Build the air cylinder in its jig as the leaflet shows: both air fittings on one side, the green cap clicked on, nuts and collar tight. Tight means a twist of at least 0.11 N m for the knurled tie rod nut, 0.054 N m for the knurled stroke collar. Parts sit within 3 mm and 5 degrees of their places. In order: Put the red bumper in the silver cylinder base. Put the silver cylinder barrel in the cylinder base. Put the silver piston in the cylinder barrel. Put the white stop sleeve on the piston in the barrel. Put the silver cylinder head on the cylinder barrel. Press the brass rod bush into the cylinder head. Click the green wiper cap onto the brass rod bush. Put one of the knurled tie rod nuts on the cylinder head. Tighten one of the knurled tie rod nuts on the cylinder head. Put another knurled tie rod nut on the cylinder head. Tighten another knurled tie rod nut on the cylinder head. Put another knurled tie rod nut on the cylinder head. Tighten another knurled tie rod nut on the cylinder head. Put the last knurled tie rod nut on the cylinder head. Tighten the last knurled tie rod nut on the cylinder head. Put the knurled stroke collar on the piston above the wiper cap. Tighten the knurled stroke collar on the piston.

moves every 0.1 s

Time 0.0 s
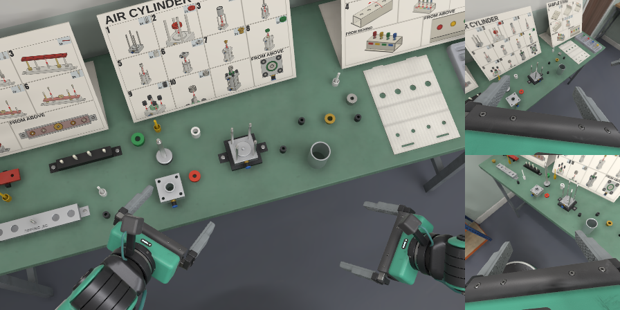C572 R557773299434568532541498591110e665791299 L480745306542557571586501449110e403776224

R501499499 L501499499
B500500506
B500500520
B500500538
B500500551
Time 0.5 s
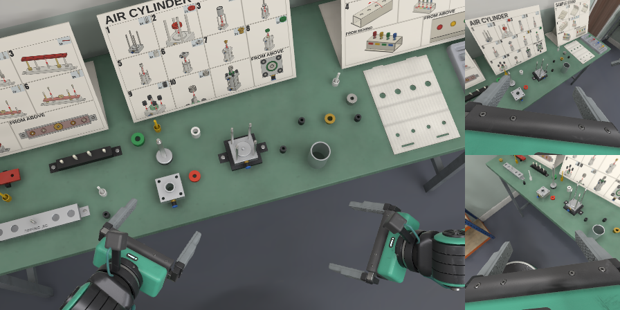C572 R549773299432568526534498594110e658791305 L471745299536557574590501455110e401775215

B500500558
B500500556
B500500548
B500500533
hold
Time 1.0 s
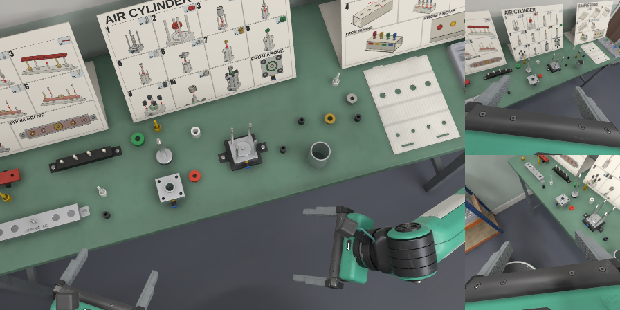C572 R531773295429569515518498598110e637791320 L455745282524557579596500471110e400775185

hold
hold
hold
hold
R497504503500501500460
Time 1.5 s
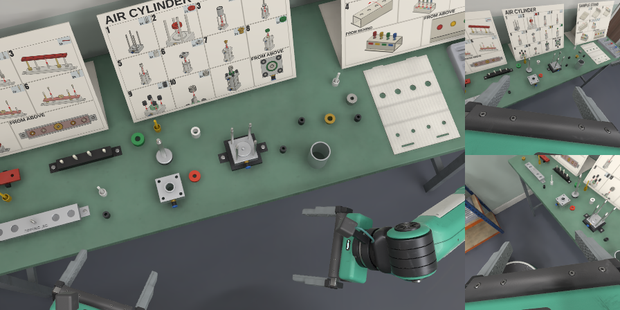C572 R532773295429568515518498598108e636791321 L455745282524557579596500471110e400776185

R493510508500502500460
R488516513500503500460
R484520516500503500460
R479525521500504500476
R475530526499506500500
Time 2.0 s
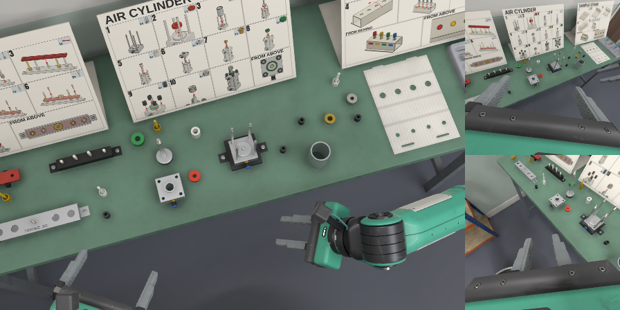C572 R522785304430569519524498597034e634797319 L455745282524557578596500471110e400775185

R473533528499506500500
R472534528500506500500
R473533527500506500500
R473533528500506500500
R473533528500506500500
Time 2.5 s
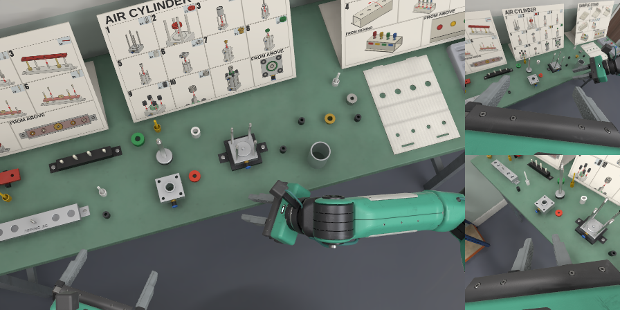C572 R507803320433570526535499594034e627806315 L455745282524557578596500471110e400775185

R472534528500507500500
R472533528500507501500
R473533528500506501500
R475531526500506500500
R477528524500505500500
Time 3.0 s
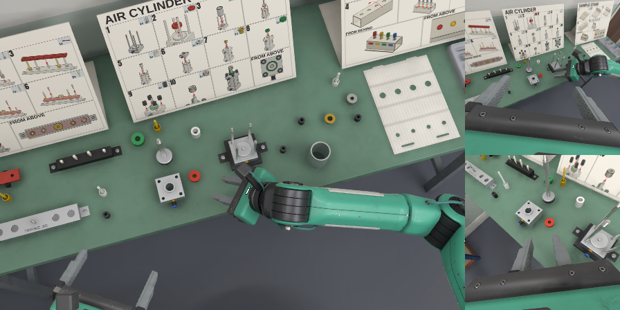C572 R492822334437571532545499589034e616812312 L455745283524557578596500471110e400775185

R481522519500504501500
R486516514500504501500
R490511511500503500500
R492509508500502500500
R496505504
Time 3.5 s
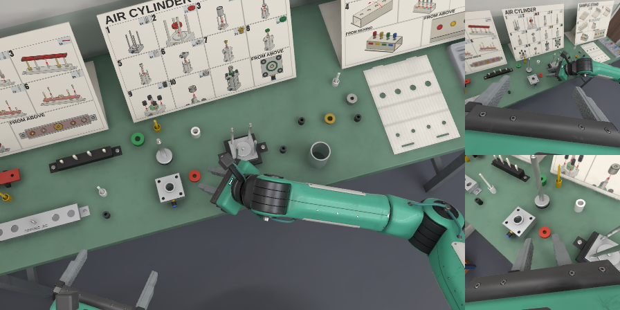C572 R485830341439571535549500587034e609814310 L455745282524557578596500471110e400775185

hold
hold
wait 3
R502498499
R502497499
hold
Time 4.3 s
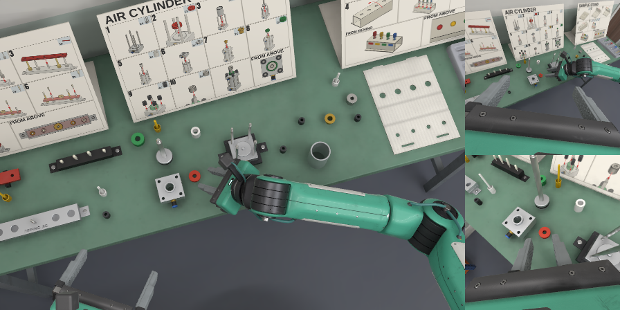C572 R485830341439571535550500587034e608814310 L455745282524557578596500471110e400775185

hold
hold
R496506503
R491513507
R488517508
R489516508
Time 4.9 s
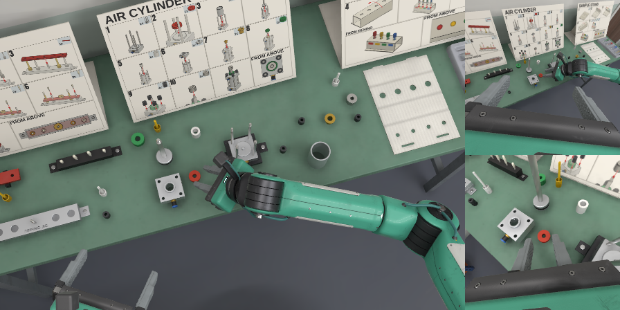C572 R482834343439571535549500587034e605815309 L455745282524557578596500471110e400775185

R490514507
R492512506
R493510504
R494509503
R497506502
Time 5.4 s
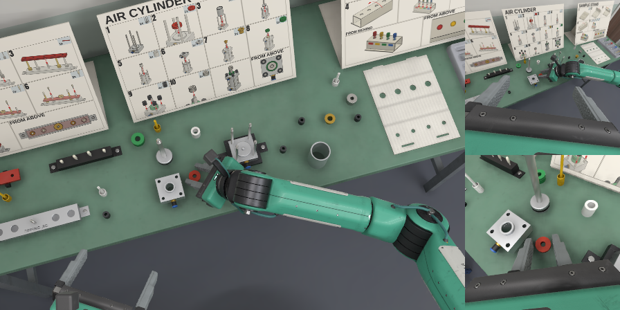C572 R477842347439571535549500587034e601816307 L455745282524557578596500471110e400775185

hold
hold
R501498499500500500488
hold
hold
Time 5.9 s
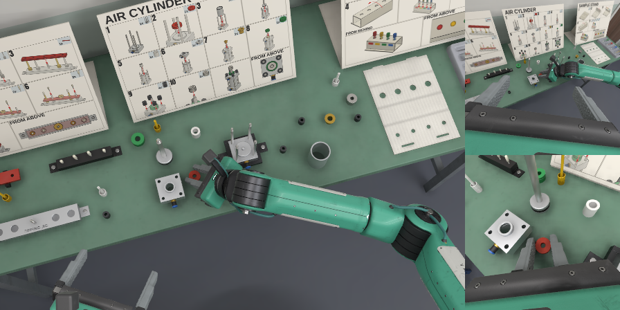C572 R476842347439571535550500587026e600816307 L455745282524557578596500471110e400775185

hold
hold
R501499499500500500494
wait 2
R502485498
R505471495
R515463487
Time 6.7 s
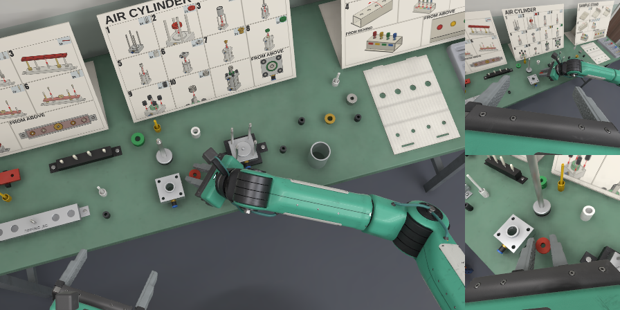C572 R478835345439571535550500587025e601814308 L455745283524557578596500471110e400775185

R526463478
R535462476
R540464479
R544466488
R545468498
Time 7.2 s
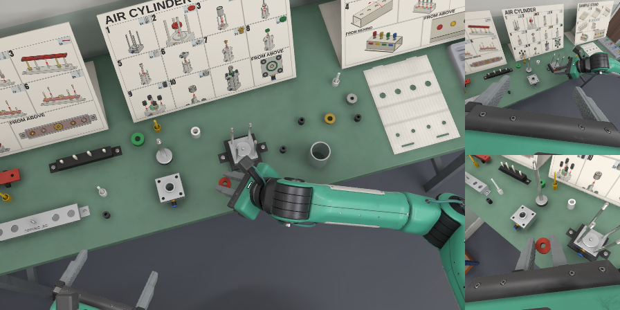C572 R497816336439571535550500587025e615812312 L455745282524557579596500471110e400775185

R542469512
R535470523
R525475527
R516481524
R508489513
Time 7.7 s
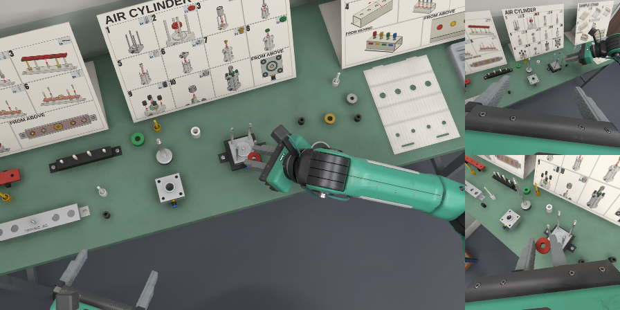C572 R511803347439571535549500587025e628804316 L455745283524557578596500471110e400775185

R504495504
R502499500
hold
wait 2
R501500499
hold
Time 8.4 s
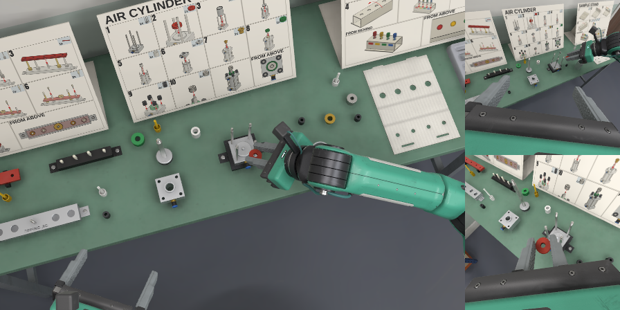C572 R511803348439571535550500587025e628803317 L455745283524557578596500471110e400775185

hold
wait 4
R497501511
R492502522500499501500
R488503529
R488504530
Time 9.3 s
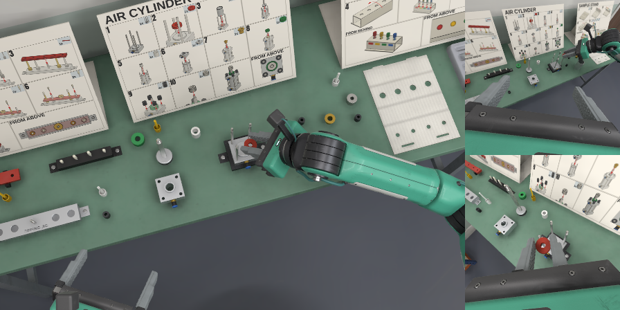C572 R508804356438571534549500587025e625802318 L455745283524557578596500471110e400775185

R492508521
R497513510
R500520503
R501525500
R502531500
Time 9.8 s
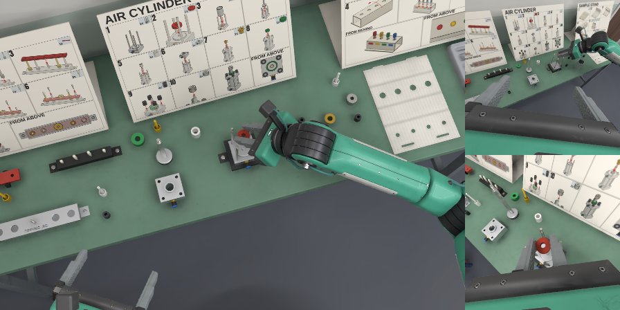C572 R505814362438571534549500587025e623805316 L455745282524557578596500471110e400775185

R501535500
R501534499
R501531499
R501523499
R501514499
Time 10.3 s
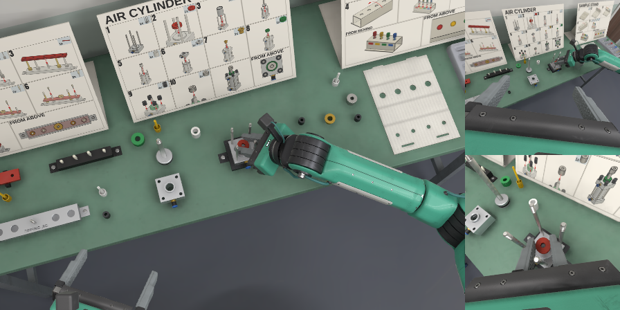C572 R505830362438571534549500587025e625812312 L455745283524557578596500471110e400775185

R501510499
R501508499
R501504499
hold
hold
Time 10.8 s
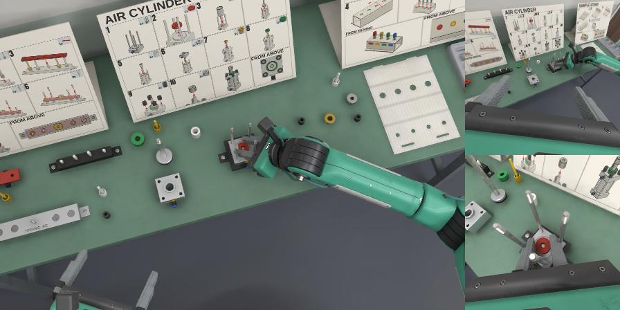C572 R505834362438571535549500587025e625813311 L455745282524557578596500471110e400775185

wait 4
R501498500
hold
R501498499500500500504
hold
hold
hold
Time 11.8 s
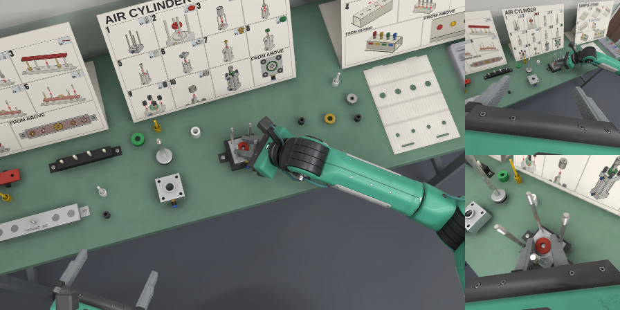C572 R505834362438571534549500587027e625813311 L455745282524557578596500471110e400775185

hold
R501499500500500500510
R501499500500500500505
R505495497
R512488493
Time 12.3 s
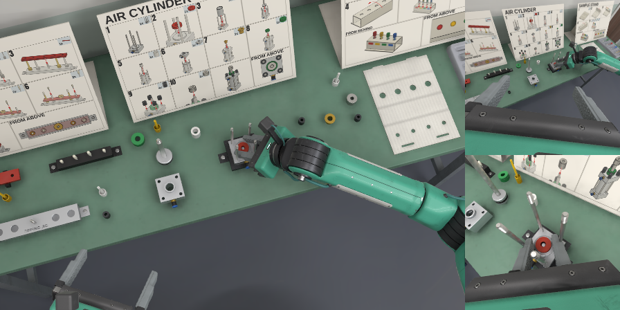C572 R506833361438571534549500587032e625813311 L455746283524557578596500471110e400775185

R518480490
R523475488
R522475488
R518479490
R512486493
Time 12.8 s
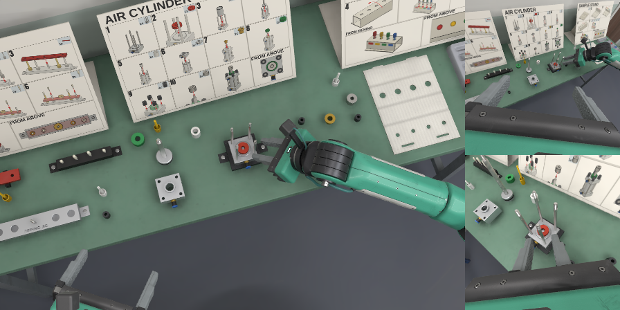C572 R516821356438571535549500587032e635810311 L455745282524557578596500471110e400775185

hold
R502498499
hold
hold
R507498499498499497534
R515498499496497493500
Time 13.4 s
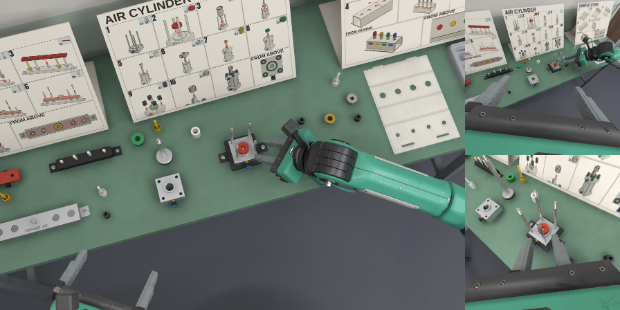C572 R518821355439572533548500588033e636809312 L455745283524557578596500471110e400775185

R523497500494495488500
R529497500493493484500
R534496500492491481500
R538495500491491479500
R539493500491491479500
